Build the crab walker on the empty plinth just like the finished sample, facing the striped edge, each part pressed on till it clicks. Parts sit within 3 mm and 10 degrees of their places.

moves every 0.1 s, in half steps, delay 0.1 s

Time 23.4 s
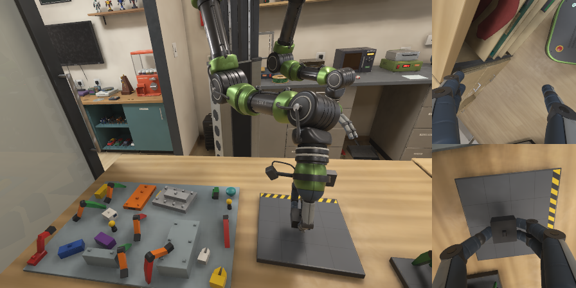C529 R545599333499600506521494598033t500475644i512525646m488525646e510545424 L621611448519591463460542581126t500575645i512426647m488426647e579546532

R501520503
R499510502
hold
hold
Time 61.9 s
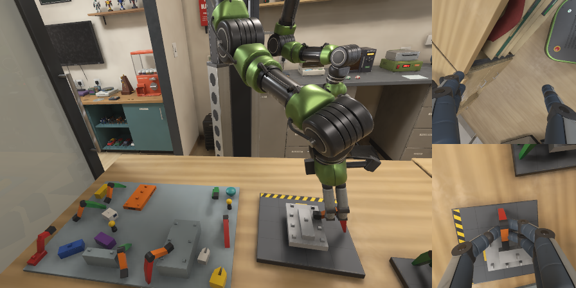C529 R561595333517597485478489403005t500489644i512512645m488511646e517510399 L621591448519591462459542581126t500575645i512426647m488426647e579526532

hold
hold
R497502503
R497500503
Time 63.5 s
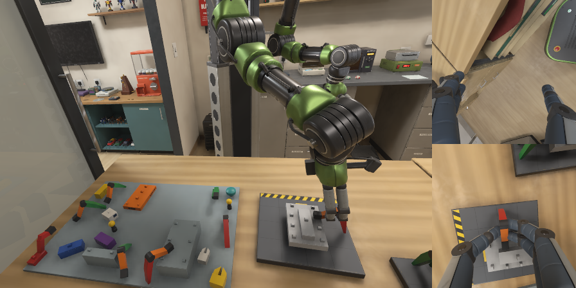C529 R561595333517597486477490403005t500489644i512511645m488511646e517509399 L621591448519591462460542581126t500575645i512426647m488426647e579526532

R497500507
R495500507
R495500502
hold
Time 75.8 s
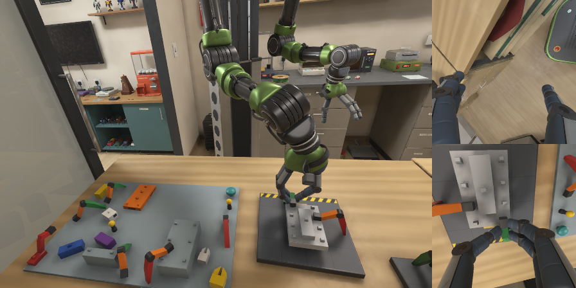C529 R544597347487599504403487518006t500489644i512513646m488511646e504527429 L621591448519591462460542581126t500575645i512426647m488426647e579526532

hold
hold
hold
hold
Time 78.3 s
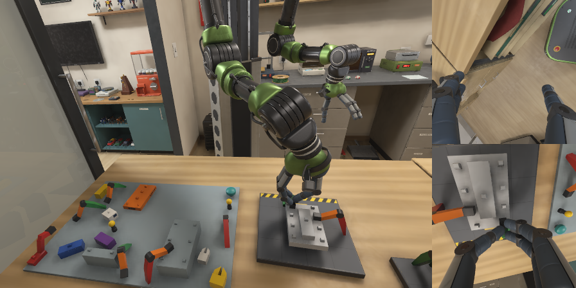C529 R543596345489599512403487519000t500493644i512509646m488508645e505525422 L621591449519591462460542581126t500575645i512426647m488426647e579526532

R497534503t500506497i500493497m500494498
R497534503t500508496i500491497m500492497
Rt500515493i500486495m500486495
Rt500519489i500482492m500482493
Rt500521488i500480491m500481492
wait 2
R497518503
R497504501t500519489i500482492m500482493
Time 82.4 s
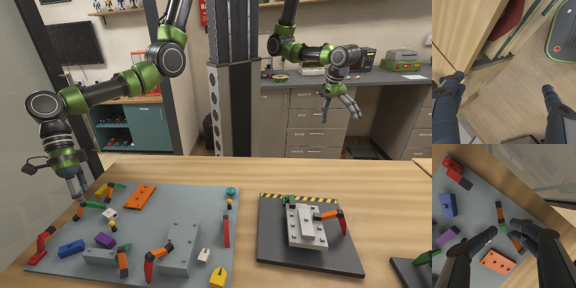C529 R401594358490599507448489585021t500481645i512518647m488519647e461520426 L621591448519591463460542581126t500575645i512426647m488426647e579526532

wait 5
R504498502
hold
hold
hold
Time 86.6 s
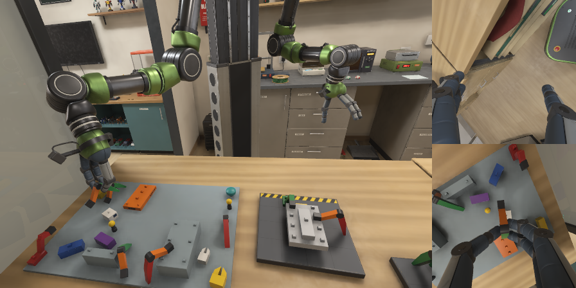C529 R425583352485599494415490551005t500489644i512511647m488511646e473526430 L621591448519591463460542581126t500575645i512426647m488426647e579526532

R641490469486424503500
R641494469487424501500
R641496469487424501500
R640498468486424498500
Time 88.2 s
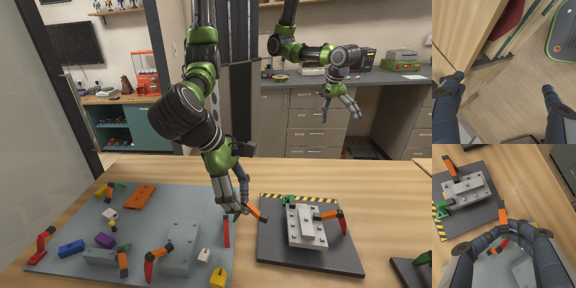C529 R513584328534588467453486413005t500489644i512511647m488511646e491524419 L621591448519591463460542581126t500575645i512426647m488426647e579526532

R578546479509456495500
R546546489510474498500
R520540498
R507526503
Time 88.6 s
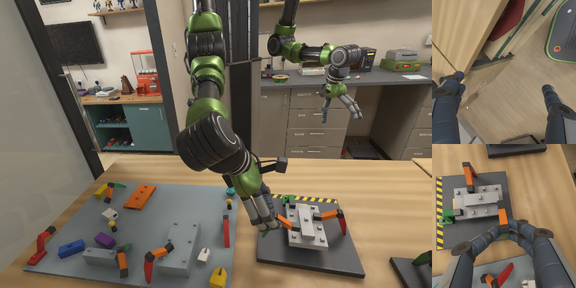C529 R525591325543588480475490404005t500489644i512511647m488511646e495516403 L621591448519591463460542581126t500575645i512426647m488426647e579526532

R500516504t500529483m500473484
hold
hold
hold
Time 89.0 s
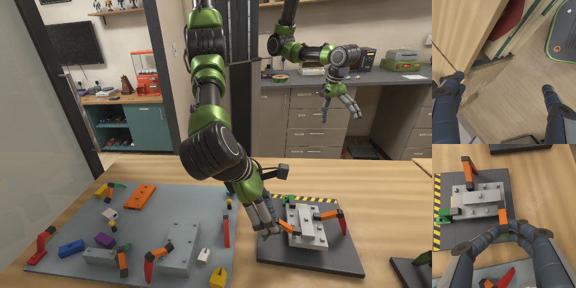C529 R526594325543588481476491403005t500489644i512511647m488511646e496514400 L621591448519591462460542581126t500575645i512426647m488426647e579526532

hold
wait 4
R498502504
R496506505
R496508505
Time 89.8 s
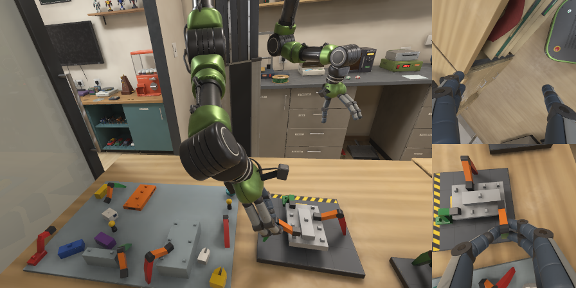C529 R526594325543588481476491403005t500489644i512511647m488511646e495514400 L621591448519591463460542581126t500575645i512426647m488426647e579526532

R497508503
R499506502
R501506503
R501508503
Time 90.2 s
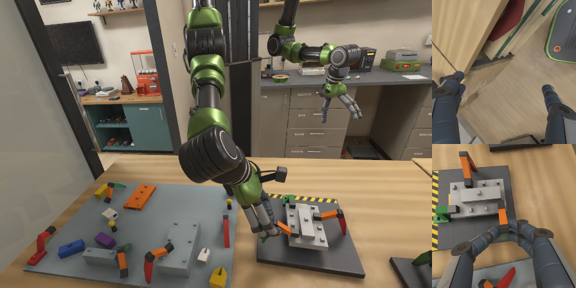C529 R525596325543588481475491403005t500489644i512511647m488511646e495513399 L621591448519591463460542581126t500575645i512426647m488426647e579526532

R501506503
R501504503
hold
hold
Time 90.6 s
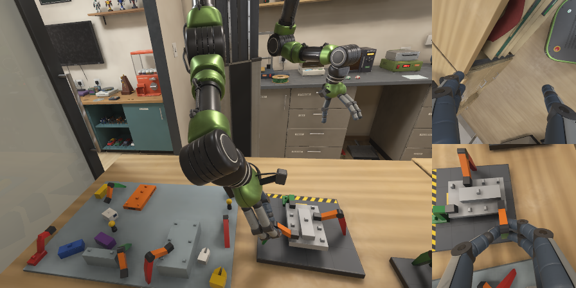C529 R525597325543588481476491403005t500489644i512511647m488511646e495513399 L621591448519591463460542581126t500575645i512426647m488426647e579526532

hold
Rt500522489i500477488m500479489
Rt500508497i500492497m500492497
Rt500499500i500501500m500501500
Rt500498500i500502500m500502500
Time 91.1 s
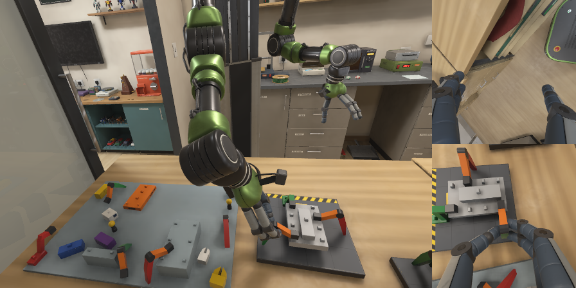C529 R525597325543588481475491403006t500488644i512511647m488511646e495513399 L621591448519591463460542581126t500575645i512426647m488426647e579526532

Rt500497500i500503500m500503500
R501494503499500502500
R508488501499502508500i500502500
R517482501496502520500i500502500m500502500
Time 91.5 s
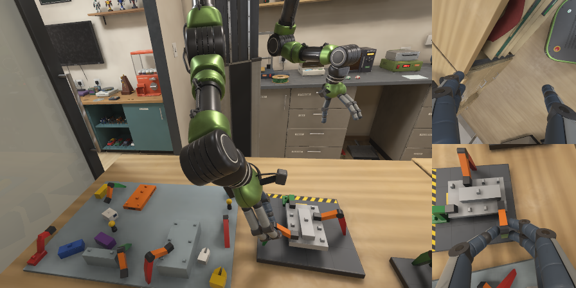C529 R525597325543588481475491404013t500485645i512515647m488514646e495513399 L621591448519591463460542581126t500575645i512426647m488426647e579526532

R530480500491504535500t500499500i500502500m500502500
R542480498488504549500m500502500
R552484496486506557500t500498501
R554488495487508560500t500502501i500495500m500496500
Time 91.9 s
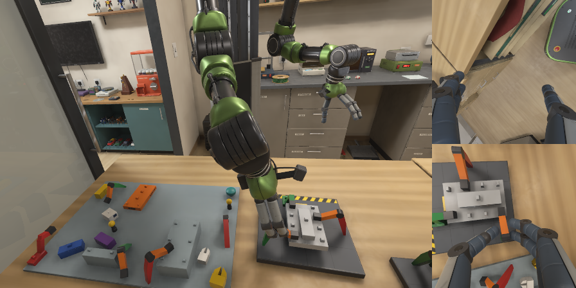C529 R529595325525594477476482404016t500484645i512517647m488516646e500515403 L621591448519591463460542581126t500575645i512426647m488426647e579526532

R547492496488506554500t500503501
R536496496489506541500t500504500i500494500
R522500499493502527500t500505500i500496500m500495500
R511504500496502514500t500508497i500493497m500494498
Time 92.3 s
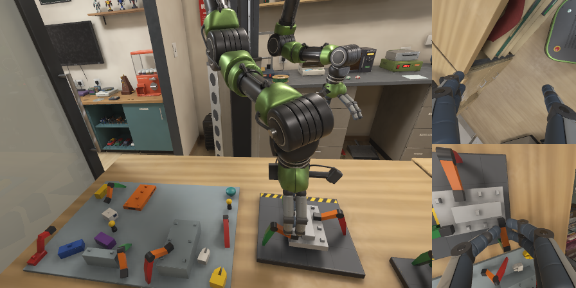C529 R536594323497595470480471407009t500486645i512511647m488513646e509515404 L621591448519591463460542581126t500575645i512426647m488426647e579526532

R504508502t500503500i500498500m500497500
R499514502t500507497i500493498m500495498
R499518502t500498501i500502501m500502501
R499522502t500498501m500501501
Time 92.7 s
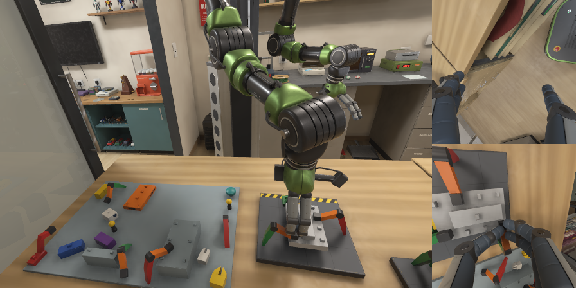C529 R537596323493595470480469407000t500493644i512506646m488508645e511514403 L621591448519591462460542581126t500575645i512426647m488426647e579526532

R498526499t500496502
R499532497t500495503
R497534497t500494503m500502501
hold
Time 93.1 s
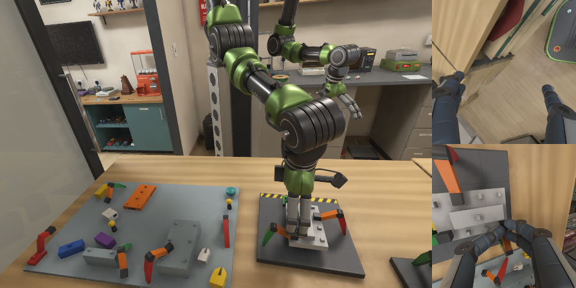C529 R537596324493595469480468407000t500493643i512509646m488509646e512513402 L621591449519591462460542581126t500575645i512426647m488426647e579526532

Rt500499501i500497499m500498500
Rt500503499i500494497m500495499
Rt500507497i500490496m500491497
Rt500510496i500488495m500489497
Rt500513494i500486494m500486495
Rt500515493i500484493m500485495
R497528497
R499516497
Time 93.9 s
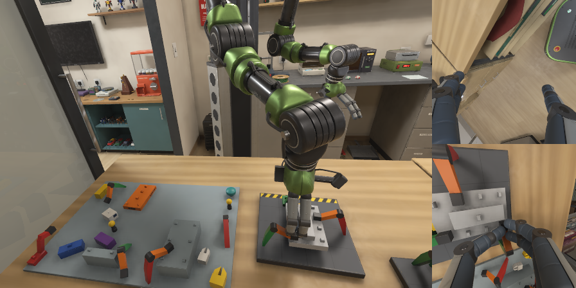C529 R537596324493595469481468407000t500494642i512509646m488509645e512513402 L621591449519591462460542581126t500575645i512426647m488426647e579526532

R498502499i500485493
R498490499t500510496i500489495m500489497
R494474499501498498500t500499500i500501499m500500499
R471446496497488501500t500488502i500516503m500509501
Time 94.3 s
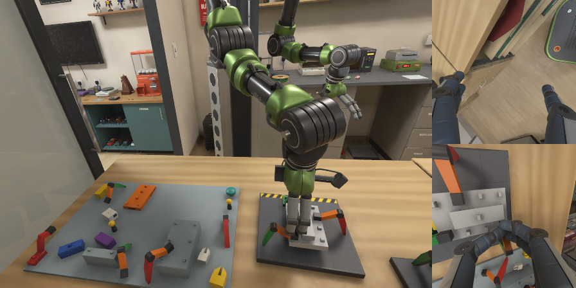C529 R537596324493595470481469407000t500493643i512501643m488508646e512514403 L621591448519591462459542581126t500575645i512426647m488426647e579526532

R442420497492478503500t500486502i500516503m500512501
R404426500489464511500i500512502m500510502
R379448498487452516500t500495501
R361472495492446523500
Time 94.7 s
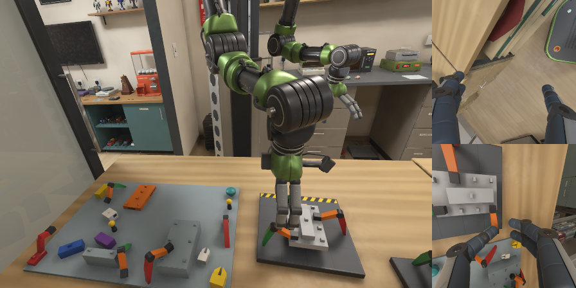C529 R528586322495594465494465407020t500480645i512517646m488518647e508518408 L621591448519591462459542581126t500575645i512426647m488426647e579526532

R353488492498442530500
R352494489506442533500
R352498489511442535500
R352498489517442536500
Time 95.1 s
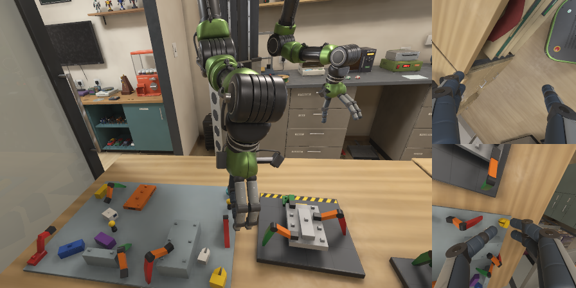C529 R505584321493592462527465410021t500480645i512518647m488518647e502520411 L621591448519591462460542581126t500575645i512426647m488426647e579526532

R354498490523442534500
R352500491521440533500
R355504493516442529500
R374514494509450525500
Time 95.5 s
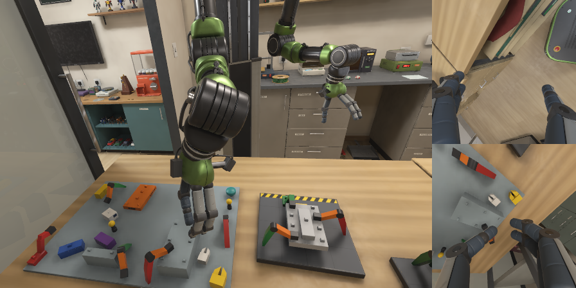C529 R482584319488594468559481422021t500480645i512518647m488518647e497519409 L621591448519591462460542581126t500575645i512426647m488426647e579526532

R402524495505460519500
R439532500501474513500
R469534502
R488526503
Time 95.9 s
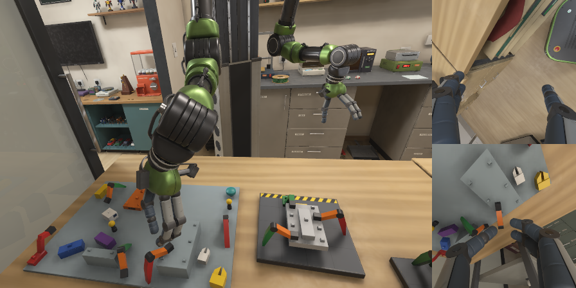C529 R468587318486594469575490435021t500480645i512518647m488518647e493519409 L621591448519591462460542581126t500575645i512426647m488426647e579526532

R497516503
hold
R501502503
hold
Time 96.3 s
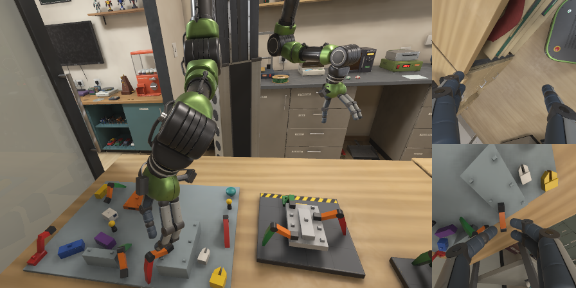C529 R467590318485594468576490436021t500480645i512518647m488518647e492520409 L621591448519591463460542581126t500575645i512426647m488426647e579526532

hold
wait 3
R500514500
R500530500497502501500
R500542500
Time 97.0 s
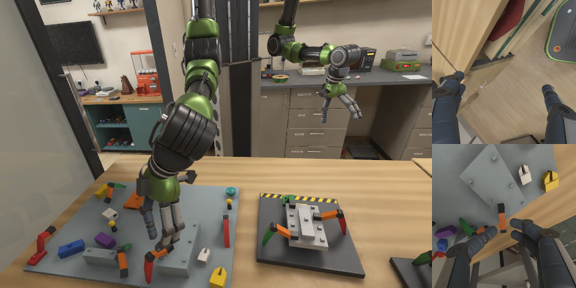C529 R467592318485594468576490436021t500480645i512518647m488518647e492519409 L621591448519591463460542581126t500575645i512426647m488426647e579526532

R499544502t500504500i500496500m500495500
R499536502i500495500
R499526502t500505500m500494500
R500516504t500505500i500495500m500494500
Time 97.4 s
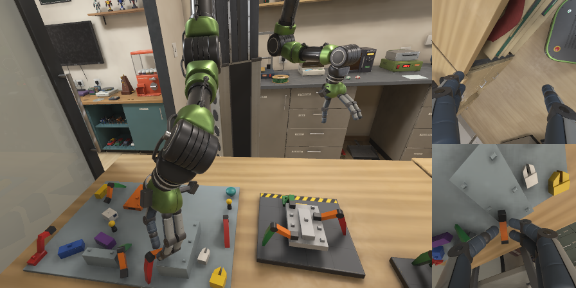C529 R467598317484593467576490436015t500483645i512515647m488515647e492518407 L621591448519591463460542581126t500575645i512426647m488426647e579526532

R501508503t500504500i500495500m500494500
Rt500499500i500495500m500497500
Rt500506497i500495498m500494497
Rt500520490i500486493m500484492
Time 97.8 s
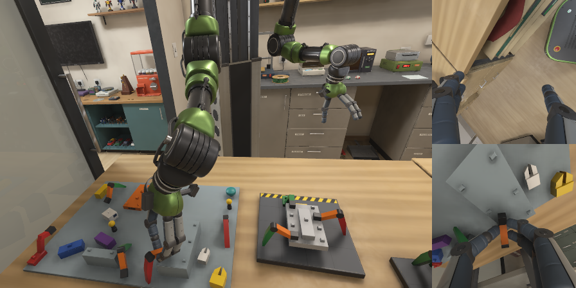C529 R467600317484593467576490436010t500485646i512512647m488511647e492518406 L621591448519591462460542581126t500575645i512426647m488426647e579526532

Rt500532481i500477487m500476487
Rt500533479i500475486m500474485
hold
R500492504t500531481
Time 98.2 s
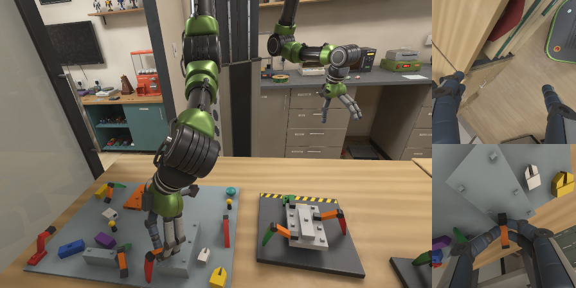C529 R467600317484593467576490436006t500488644i512511646m488510646e492518406 L621591448519591463460542581126t500575645i512426647m488426647e579526532

R500486504t500530481
R501472503
R499464502
R499468502
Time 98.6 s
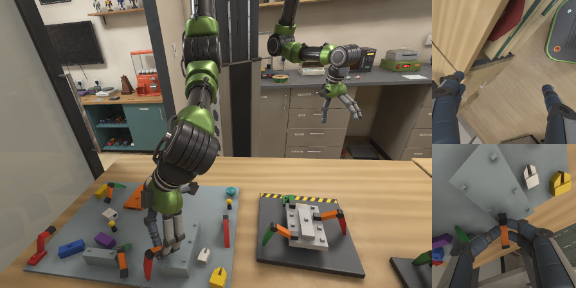C529 R467598318484593467576490436005t500488643i512511646m488510646e492518407 L621591448519591463460542581126t500575645i512426647m488426647e579526532

hold
hold
hold
R501496503
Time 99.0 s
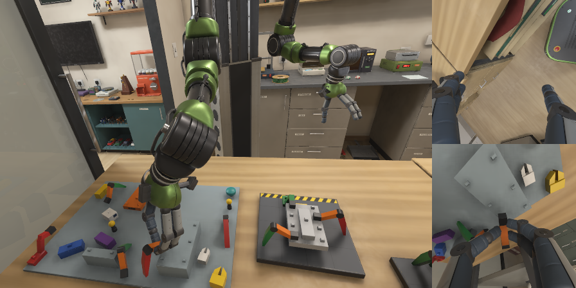C529 R466595318484593467576490436005t500488643i512511646m488510646e492519408 L621591448519591463460542581126t500575645i512426647m488426647e579526532

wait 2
R506474502500498500500
R514452504500492500500
R541438506498472499500
R571440511498450499500
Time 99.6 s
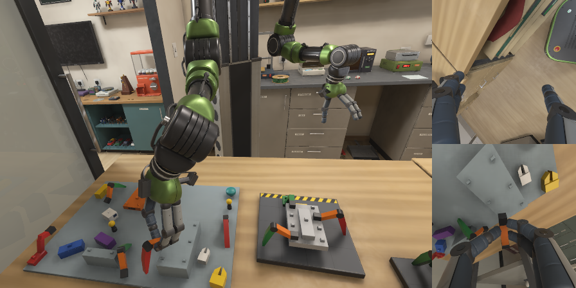C529 R468591317485593467577490437005t500488643i512511646m488510646e492520409 L621591448519591463460542581126t500575645i512426647m488426647e579526532

R597452513496434498500
R611466515496424498500
R615478516496420498500
R617486515496420498500
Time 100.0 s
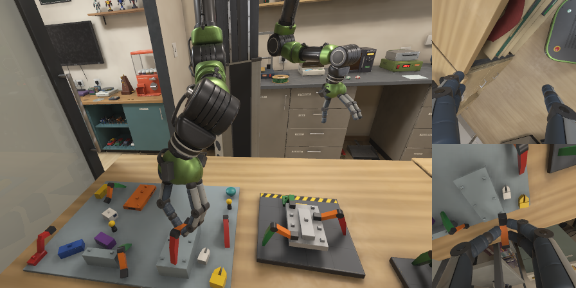C529 R483584319498593463594489468005t500488643i512511646m488510646e496524419 L621591448519591463460542581126t500575645i512426647m488426647e579526532

R617492515496418498500t500530482i500474485m500473485
R617494515497418497500
R616496515497418497500
R616496513497418497500
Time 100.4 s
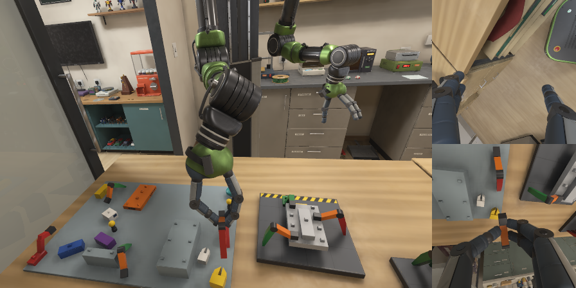C529 R502582321516592465599487511005t500488644i512511646m488510646e498527427 L621591448519591463460542581126t500575645i512426647m488426647e579526532

R618498513497418497500
R619498512498420495500
R619500512498420495500
R617500511498420495500
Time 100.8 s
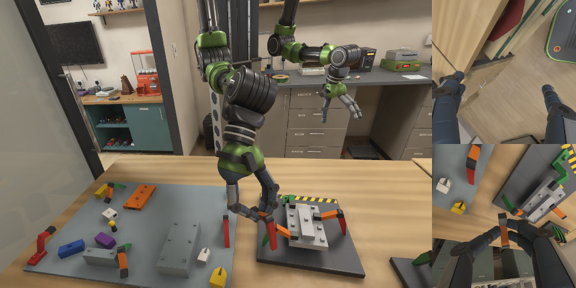C529 R521582323531592475584486552005t500488644i512511646m488510646e499528430 L621591448519591463460542581126t500575645i512426647m488426647e579526532

R617502511500418496500
R617506511500418496500
R618512509500418496500
R615522510500422496500
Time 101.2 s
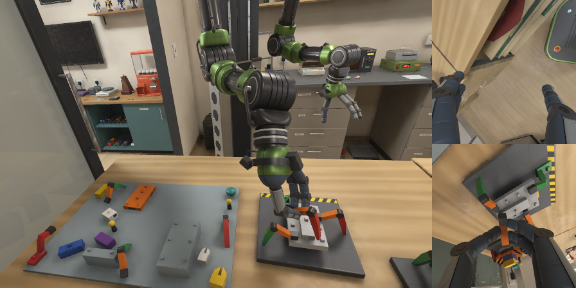C529 R539583324540591491553485583005t500488644i512511646m488510646e502527428 L621591448519591462460542581126t500575645i512426647m488426647e579526532

R595536508500436496500
R569550507502454496500
R539552506502472496500
R519544506
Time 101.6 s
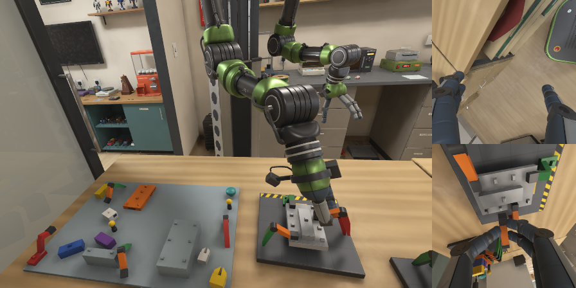C529 R554589326542590506522484596005t500488644i512511646m488510646e506524421 L621591448519591463460542581126t500575645i512426647m488426647e579526532

R507530503t500529483
R501518503
hold
hold
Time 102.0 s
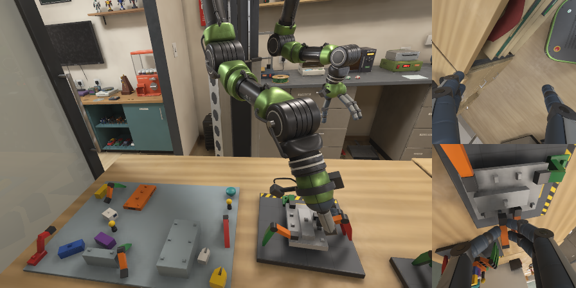C529 R556594326543590508518483597005t500488644i512511646m488510646e507523419 L621591448519591462460542581126t500575645i512426647m488426647e579526532

hold
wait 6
R497500501
hold
hold
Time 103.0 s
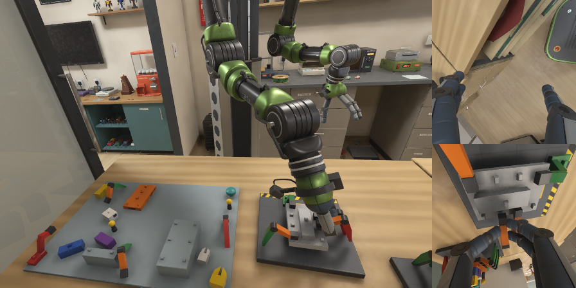C529 R556595326543590508518483597005t500488644i512511646m488510646e507523418 L621591448519591462460542581126t500575645i512426647m488426647e579526532

R499498502
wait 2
R497500503499500502500
R495500502498500504500
R497502501
R502504501
